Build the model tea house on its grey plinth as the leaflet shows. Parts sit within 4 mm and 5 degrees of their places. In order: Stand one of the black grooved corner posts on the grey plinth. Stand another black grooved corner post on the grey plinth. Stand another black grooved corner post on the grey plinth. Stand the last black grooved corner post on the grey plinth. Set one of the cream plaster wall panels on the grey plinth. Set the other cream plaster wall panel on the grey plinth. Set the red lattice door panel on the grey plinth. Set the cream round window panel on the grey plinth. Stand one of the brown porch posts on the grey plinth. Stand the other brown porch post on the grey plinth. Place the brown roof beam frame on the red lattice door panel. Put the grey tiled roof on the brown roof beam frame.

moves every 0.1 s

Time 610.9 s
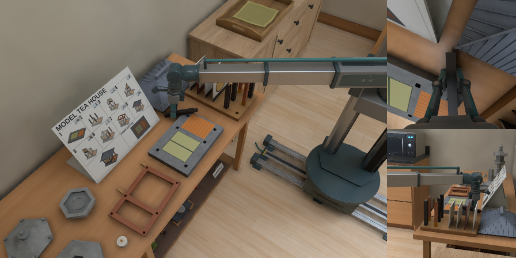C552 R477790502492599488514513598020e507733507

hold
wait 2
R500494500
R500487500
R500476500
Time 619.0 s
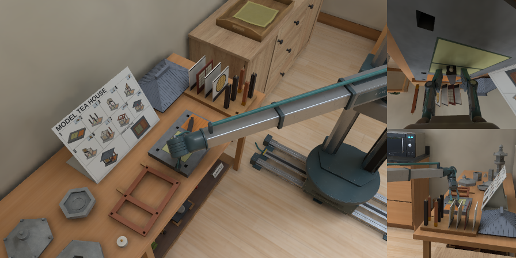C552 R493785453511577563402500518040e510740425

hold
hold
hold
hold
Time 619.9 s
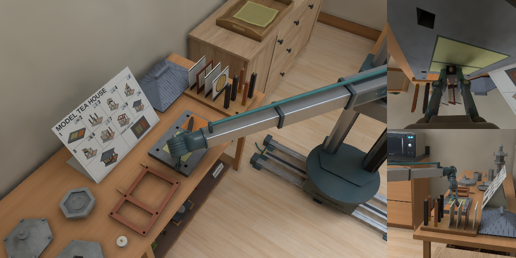C552 R493784453511577563402500518020e510739425

R500474500
R500467500498500501500
R499461500493501502500
R499461501487503505500
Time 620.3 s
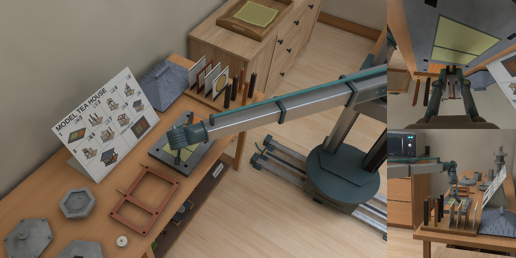C552 R493773453510579560402499518020e510730425

R499466502483504507500
R499472503480505508500
R498476505478505508500
R497477506478505508500
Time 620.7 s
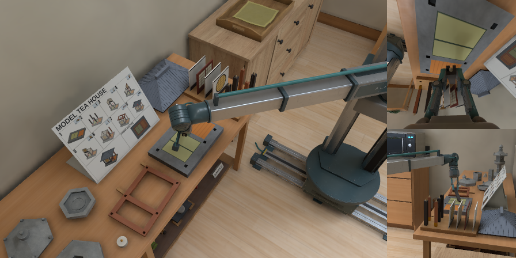C552 R492764454505591540403495524020e513714436

R497478507478505509500
R497479509478505509500
R497479510478505509500
R496480513477505509500
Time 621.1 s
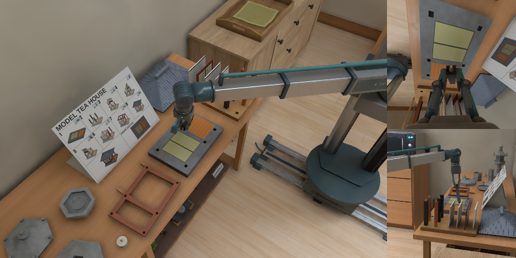C552 R491757457497599516405492532020e517704451

R496481513477505509500
R495483515478505509500
R495484516478505508500
R495484517478505508500
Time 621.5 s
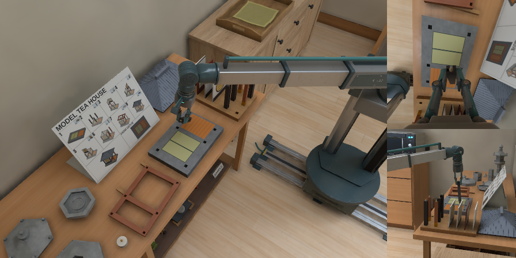C552 R490751461487599491408492539020e521698467

R494486518478505509500
R494487519478504509500
R494488520478504509500
R494488520478505509500
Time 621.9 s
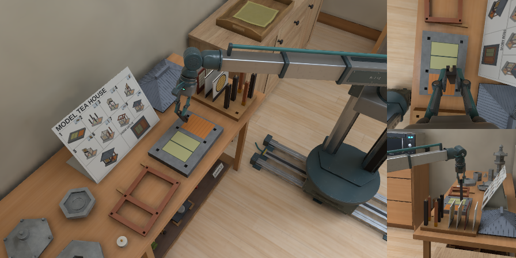C552 R488747468476592468411493545020e525697485

R494488520477505509500
R494489520477505509500
R494489521478505509500
R494490522479505508500
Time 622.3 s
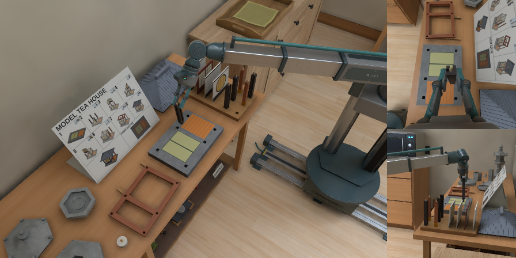C552 R486743474465578448415496552020e530701501

R494492524480505508500
R494497522484503506500
R496504517489502504500
R497507510
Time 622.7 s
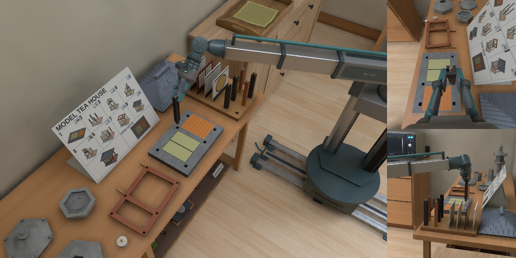C552 R484742481458565437417500555020e533707514

R499506504
hold
hold
hold
R500506501
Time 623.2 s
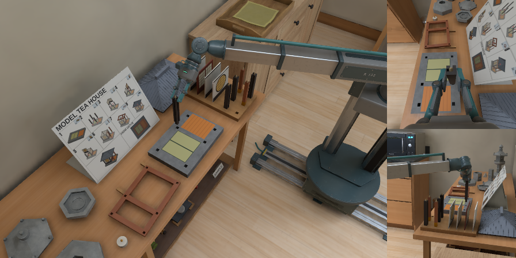C552 R484743482458565436417500556020e533709515

R500512501
R499517501
R499518501
R500516500
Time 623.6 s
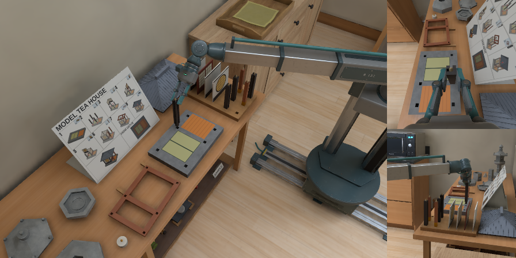C552 R484748482458565436417500556020e533713515

R500513500
R501511500
R500509500
R500507500
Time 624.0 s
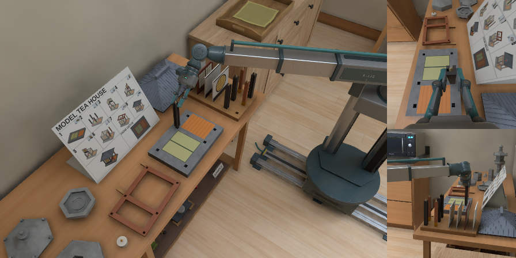C552 R484752482458564436417500556020e533716515

hold
R500501500
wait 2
R500503500
R500506500
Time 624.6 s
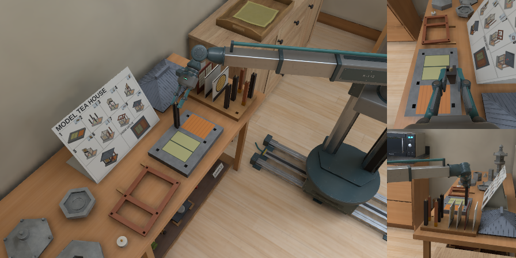C552 R484753482458565436417500556020e533717515

R500509500
R500510500
hold
hold
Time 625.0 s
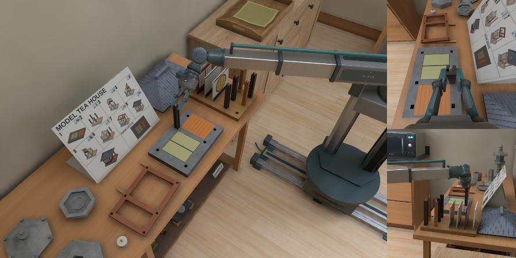C552 R484756482458564436417500556020e533719515

hold
R500502500500500500522
hold
hold
hold
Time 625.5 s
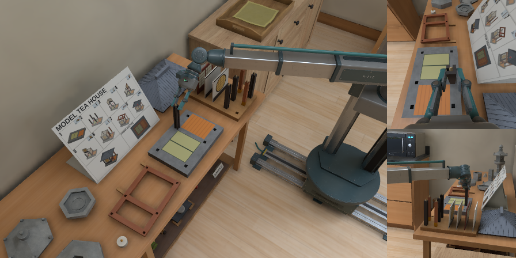C552 R484756482457564436417500556025e533720516

hold
hold
R500500500
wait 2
R500495500
R500488500
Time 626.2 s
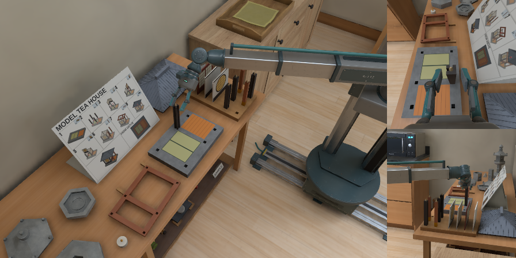C552 R484756482457564436417500556042e533720516

R500475500
R502465501
R509461505502500499500
R520464511504500497500
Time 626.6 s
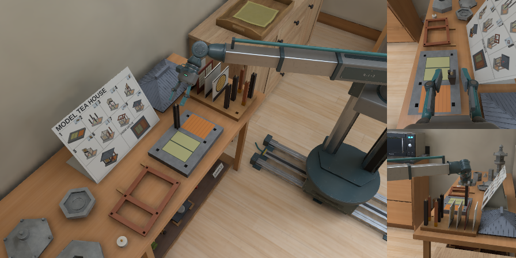C552 R485746482458565437417500556042e534711516

R535472519507501495500
R548482525509501494500
R556492530510501493500
R560499531511501493500
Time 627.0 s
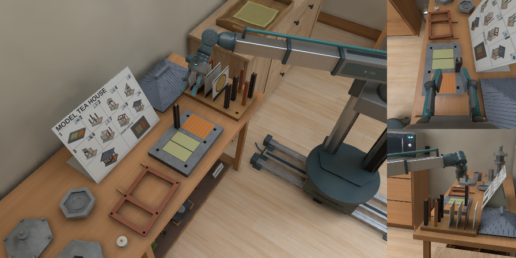C552 R498739490461572443418500557042e545701519

R561504532511501492500
R561507533512501492500
R561508533512501492500
R560508532512500492500
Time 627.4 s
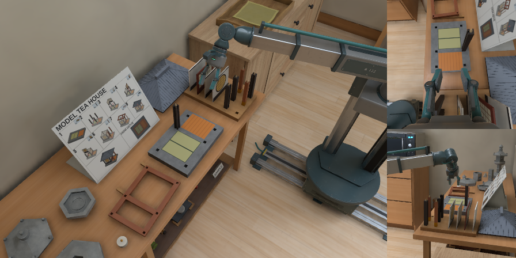C552 R518741500467582454418500558042e561698522

R559510531511500492500
R555513530510501493500
R544519524508501494500
R531524516
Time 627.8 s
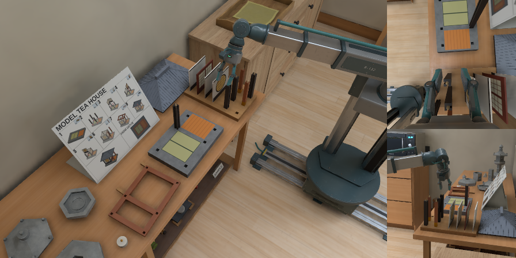C552 R537744510474589464419500558042e576698525

R517530509
R508532504
R502528501
R500522500
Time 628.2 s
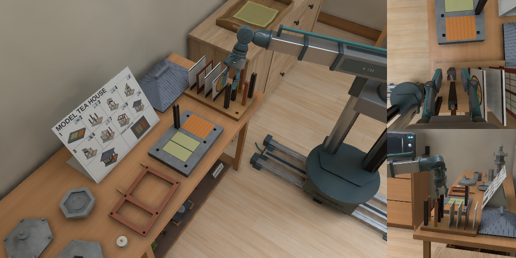C552 R541754512475590465419500559042e580706526

R500513500
hold
hold
hold
R500500500500500500460
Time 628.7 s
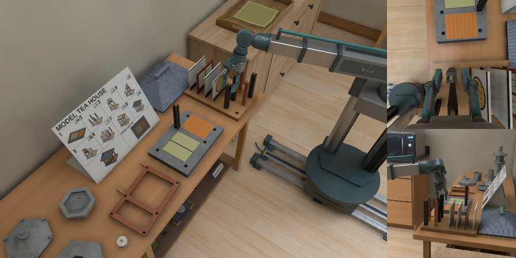C552 R541758512475590465419500558042e580709526

R500500500500500500460
R500500500500500500460
R500500500500500500462
hold
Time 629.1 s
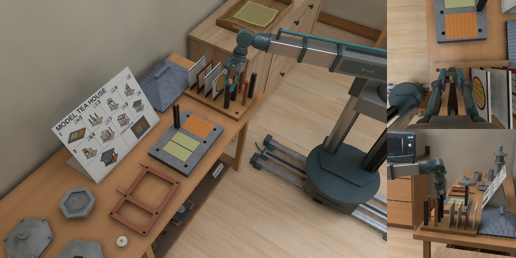C552 R541758512475590465419500558020e580709526

hold
R500499500
R499495500
R499488500
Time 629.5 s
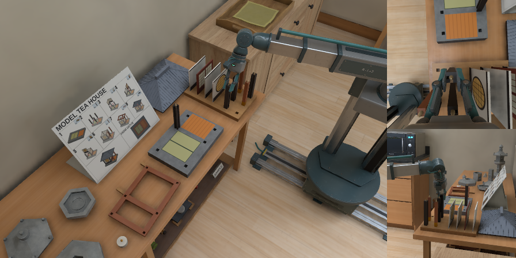C552 R541757512475590465419500558019e580708526

R500479500
R500472499
R497468497
R492469493
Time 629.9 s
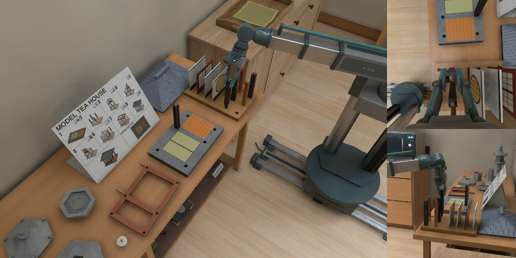C552 R541749512475590465419500558019e580701526

R480475484
R468483474
R456492465500499500500
R450497460
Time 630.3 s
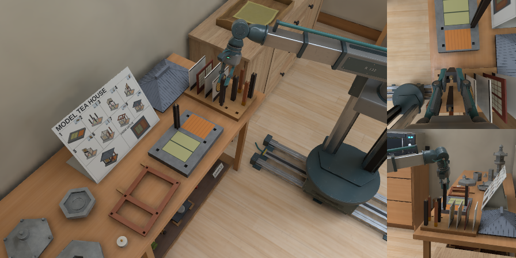C552 R533743505475591465419500558019e571695520

R448500458
R447501457
R447502456
R447502456500499500500
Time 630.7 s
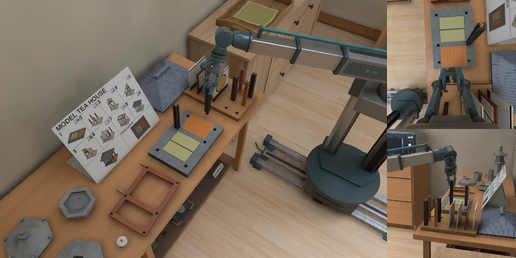C552 R515743491476591465418500558019e553695509

R447502456
R447501457
R447501457
R447501457499499501500
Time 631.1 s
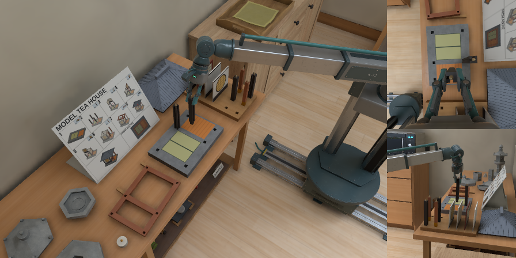C552 R497743477476591465418500557019e535695496

R447501457
R447501457
R447501457
R448501457
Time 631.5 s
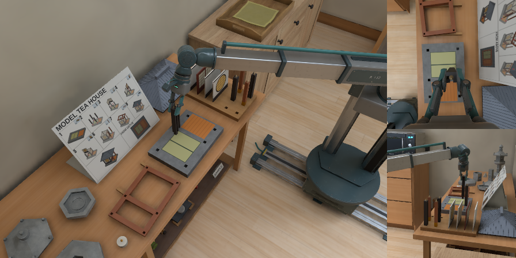C552 R479744463476590464417500556019e518696484

R452501460
R458501465
R468501474
R478501482
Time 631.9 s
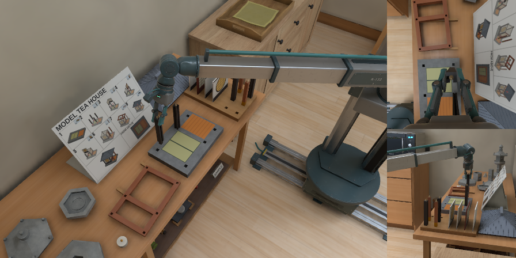C552 R465744451476590465417500556019e503696473

R488500490
hold
hold
hold
R501506501
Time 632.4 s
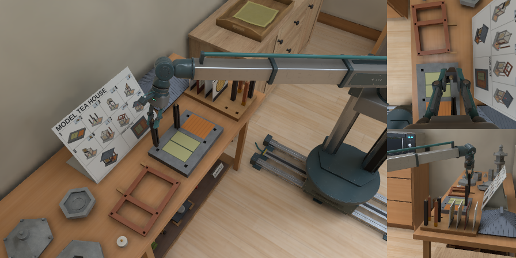C552 R461744448476590464417500556019e500696471

R501512501
R500517501
R500518500
R500516500
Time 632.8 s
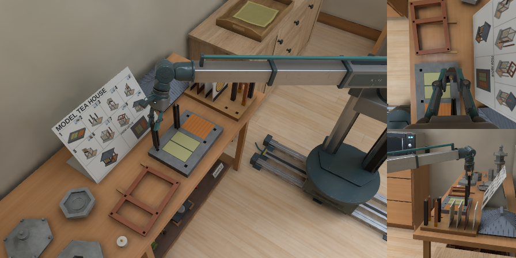C552 R462749449476590464417500556019e500700471

R500514500
R500514500
R500514500
R500514500
